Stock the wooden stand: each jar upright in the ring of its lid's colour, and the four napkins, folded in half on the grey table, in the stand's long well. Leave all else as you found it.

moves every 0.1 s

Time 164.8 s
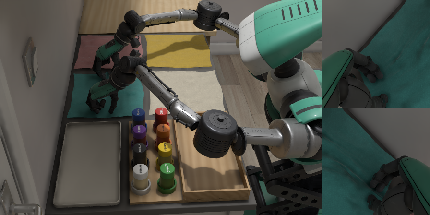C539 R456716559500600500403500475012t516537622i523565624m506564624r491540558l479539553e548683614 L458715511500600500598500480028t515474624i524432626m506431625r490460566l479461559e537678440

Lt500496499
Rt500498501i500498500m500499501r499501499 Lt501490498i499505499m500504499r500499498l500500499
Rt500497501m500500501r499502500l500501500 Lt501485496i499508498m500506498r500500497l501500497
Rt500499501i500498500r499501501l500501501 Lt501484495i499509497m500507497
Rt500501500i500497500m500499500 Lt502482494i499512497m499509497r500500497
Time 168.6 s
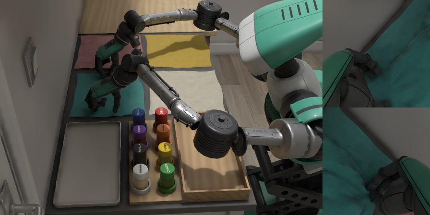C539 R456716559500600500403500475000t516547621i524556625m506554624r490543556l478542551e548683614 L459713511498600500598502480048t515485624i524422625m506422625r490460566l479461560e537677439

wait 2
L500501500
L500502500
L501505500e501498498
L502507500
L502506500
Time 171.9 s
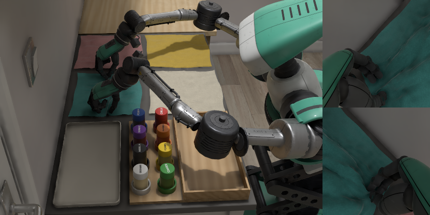C539 R457716559500600500403500475000t516547621i524556625m505554624r490543556l478542551e548683614 L460715511497600501598503480022t516469623i523432625m506432625r490460565l479461559e537677438

Lt500493498i500506499r500500497l501500497
Lt501487496i499507498m500507497r500500497
Lt502483494i499508498m500507497r500500497l501499498
Lt502481493i499509497m500508497l500500498
Li499509498m500506498r500500497l500500498
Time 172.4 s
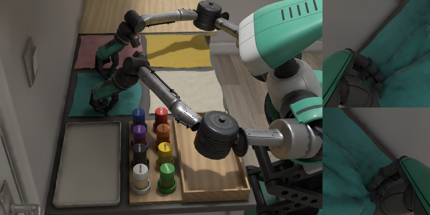C539 R457716559500600500403500475000t516547621i524556625m505554624r490543556l478542551e548683614 L460715511497600501598503480000t517452618i523441623m506443621r491460561l479460555e537677438

Lt501492497i499509498m500505499r500500497l500500498
Lt501492497m499506499l500499498
Lt501491496i498510497m499507498r499499498l500499498
Lt501490496i498511497m499508498
Ll500499499
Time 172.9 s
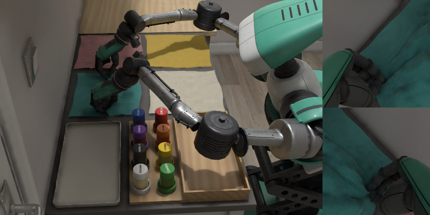C539 R457716559500600500403500475000t516547621i524556625m505554624r490543556l478542551e548683614 L459715511497600501598504481000t517449617i523443624m505447621r490459557l479459552e537677438

Lt501491496i498511496m500505498r500499499l500499499
Lt501490496i498512496m500505498
Lt498511506i501497501m501499503r500501509l501502508
Lt498510506
Lm501500503
Lt499505503m500503501
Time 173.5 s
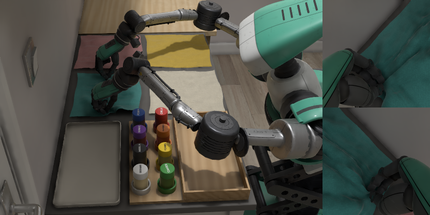C539 R457716559500600500403500475000t516547621i524556625m505554624r490543556l478542551e548683614 L460715511496600501598504481000t516454623i524442625m506448625r490460566l479461559e538677438

Lt499501502
Lm500504501
Lt499499501m500499500
Lt499498500m500501499
Lt499491496i499506499m500506497r500500499l500500499
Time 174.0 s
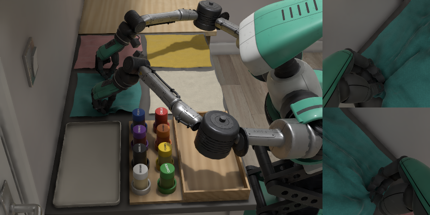C539 R457716559500600500403500475000t516547621i524556625m505554624r490543556l478542551e548683614 L460715511497600501598503480000t516453624i524440625m506449625r490460566l479461559e538677438

Lt501482491i498511496m499512494r500500497l500500497
Lt502477487i497513495m498514492
R500501500 L500504500r500500497
R500499500 L501501500r500500497l501499498
R499497500 L500498500l501499498
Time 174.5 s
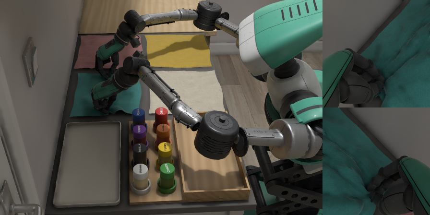C539 R457716559500600500403500475000t516547621i524556625m505554624r490543556l478542551e548683614 L460715511497600501598503480000t518450622i523443625m507453624r490460561l479460556e538677438

R499495500 L500495500m497510494r500500497l501499498
R500493500 L500491500i498512495r500499497l500500498
R501493500 L501490500l500500498
R501495500 L501493500r500499497l500500498
R500498500 L500497500l500499498
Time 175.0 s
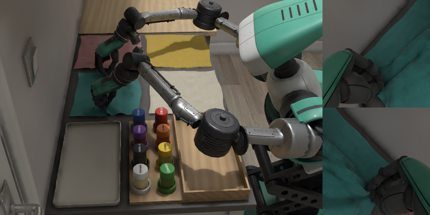C539 R457713559500600500403500475000t516547621i524555624m505554623r490543556l478542551e548682614 L460711511497600500598503480000t518450622i523443625m508453624r490459558l479459553e538675438

R500499500 Lr500499498
Lr500499499l500499499
Lr500498499
Lt500483491i498510496m497508495r500499499l500499498
Lt498492495i499505498m497504498r499499498
Lt498501500i500501500m499499501r499499498
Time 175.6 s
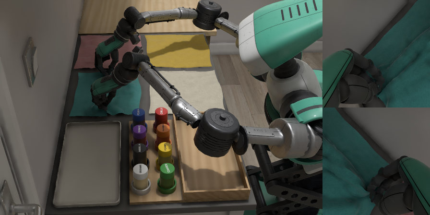C539 R457713559500600500403500475000t516547621i524555624m505554623r490543556l478542551e548682614 L460711511497600500598503480000t516448621i523442625m504456622r490457555l478458550e538675439

R500501500 Lt499506501i501499500m502495503r499499500l500500501
Lr500500502l501501502
Lr500501504l501502503
Ll501502503
Li499501500m500497502r500501503l501501503
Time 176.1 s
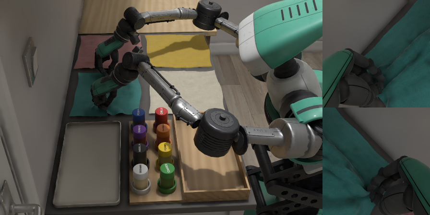C539 R456713559500600500403500475000t516547621i524555624m505554623r490543556l478542551e548682614 L460711511497600500598503480000t517452621i524441625m506454623r490458558l478459553e538675439

hold
Lt498507501i500499500m500493502r500500502
L500500501t497519503i500491501m500483503r500501503l500500502
L499500502500500499500t497530503i501484501m500473503r500501505
L498501503t498529501i500483500m500474501
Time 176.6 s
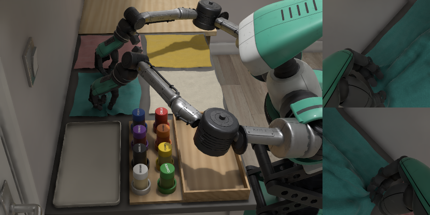C539 R456713559500600500403500475000t516547621i524555624m505554623r490543556l478542551e548682614 L459711511498600500598502480017t515468624i524433626m506439626r490459562l478460556e538676439

L499501503500500499500t500518500m500483500r500501503l500500502
L499501503500500499500r500500502
Lt500502500
Lr500500501l500500501
hold
Lt500499500m501500499l500500501
hold
Ll501501501
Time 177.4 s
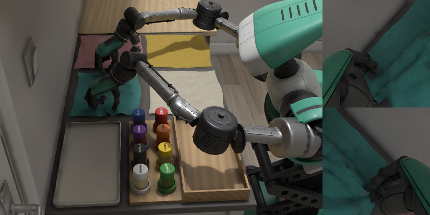C539 R456713559500600500403500475000t516547621i524555624m505554623r490543556l478542551e548682614 L459712512499600500598501480048t515484624i524422625m506422625r490460566l478460559e537676441

hold
L501500500
L501501500
L500504500
L500506500
L500507500
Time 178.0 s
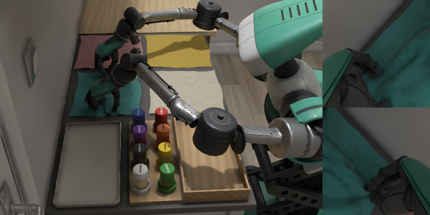C539 R456713559500600500403500475000t516547621i524555624m505554623r490543556l478542551e548682614 L459714512499600500598501480047t515484624i524422625m507422625r490460566l479461559e537677441

L500507500
L500506500
L501505500
L500506500t500500501i500501500
hold
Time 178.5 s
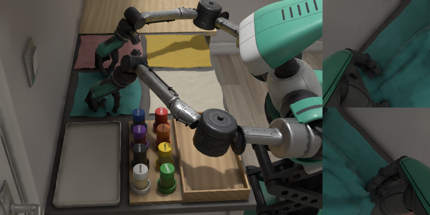C539 R457713559500600500403500475000t516547621i524555624m505554623r490543556l478542551e548682614 L459715512499600501598501481047t515484624i524422625m506422625r490460566l479461559e537677441

Lt501496500i500502500m500502500
Lt501488498i499506499m500506499r500500497l500500498
L500506499t502480496i499510499m500510498
Lt502479496r500500497l501500497
Lt502478495i499511498m499508498r500500497
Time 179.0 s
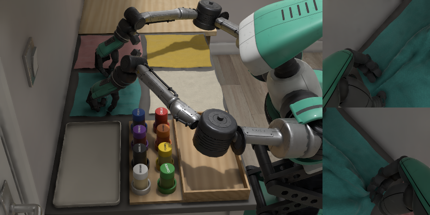C539 R457713559500600500403500475000t516547621i524555624m505554623r490543556l478542551e548682614 L459715513499600501598502480022t516466621i524427625m506432623r490460563l479461557e537678441

Lt501492499i499510499
Lt500499501i499507499m500502500l500500499
Lt499509503i500504500m500497502r500500501l500500501
Lt499516504i500500501m501493503r500500502l500500503
R500500500 Lt499516503i500499500m500493502l500500503
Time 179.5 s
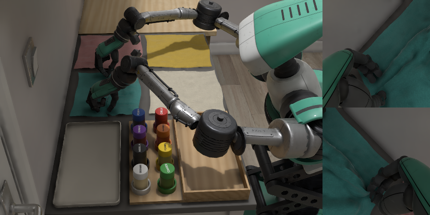C539 R457713559500600500403500475000t516547621i524555624m505554623r490543556l478542551e548682614 L458715512498600501598502481026t515470623i524428625m506430625r490460563l479461557e537678440

Lr500500502
Lt499509501r500500502l500500502
Lt499510502
Lt499509502i500499501
Lt500504501m500499500
L501506499499500499500t500499500i500502500m500502500r500500499l500500499
Lt500493499i499504499m500505499r500500497l501500497
hold
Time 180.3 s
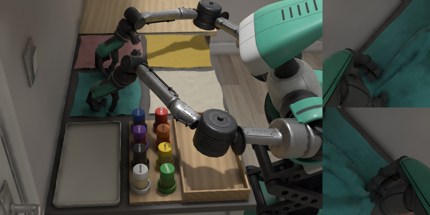C539 R457713559500600500403500475000t516547621i524555624m505554623r490543556l478542551e548682614 L459715512498600501598502480030t515472623i524427625m506429625r490460565l478461559e537678440

Lt501487497i499508499m500506499r500500497
Lt501484495i499510498m500506498r500500497l501500497
Lt502480493i499514497m500509497
L501505499t501488496m500507498r500500497
Lt501492498i499513498m500505499r500500497l500500498
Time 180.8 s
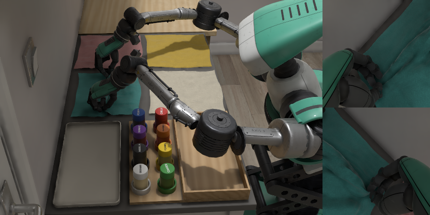C539 R456713559500600500403500475000t516547621i524555624m505554623r490543556l478542551e548682614 L458715512498600501598502481000t517452617i523434624m506441621r490460560l479461555e537678440

Lt500498500m500503500l500500498
Lt500499500i499508499m500503500r500499498l500499498
Lt499502502i499506499m500502501
Lt499505503i500504500m500500501l500499499
Lt499507504i500502500m500498502r499499499l500499499
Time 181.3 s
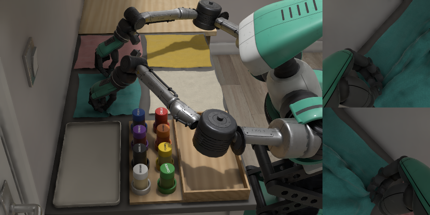C539 R457713559500600500403500475000t516547621i524555624m505554623r490543556l478542551e548682614 L458715512498600501598502481000t517452619i523438624m506443623r491460557l479460552e537678440

Lt499507503
Lt499506502i500501500r499498500
Lt499506502m500498501r500499501l500500501
Li500500501r500500503l500501502
Lt500504502r500501503l500501503
